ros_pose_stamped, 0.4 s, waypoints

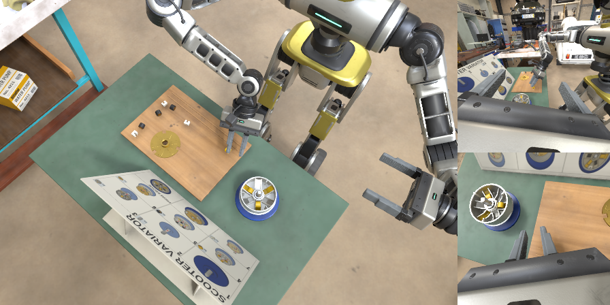R 435 -48 66, 54 19 -82, 31 -95 -1, 27. L 402 283 307, 1 -100 -7, -96 1 -30, 110. Base. Camera 794 141 1002, -34 -20 -92, -56 83 3
right_pose: {position: {x: 0.4346, y: -0.0479, z: 0.0663}, orientation: {x: -0.942, y: -0.151, z: -0.297, w: 0.051}}
right_gripper: {position: 0.0267}
left_pose: {position: {x: 0.4023, y: 0.2831, z: 0.3065}, orientation: {x: 0.436, y: -0.587, z: 0.550, w: 0.403}}
left_gripper: {position: 0.1100}
base: {forward: 0.0000, left: 0.0000, turn_left: 0.000}

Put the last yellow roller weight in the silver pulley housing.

right_pose: {position: {x: 0.4141, y: -0.0753, z: 0.0553}, orientation: {x: -0.942, y: 0.045, z: -0.331, w: -0.014}}
left_pose: {position: {x: 0.4024, y: 0.2831, z: 0.3067}, orientation: {x: 0.436, y: -0.587, z: 0.550, w: 0.403}}
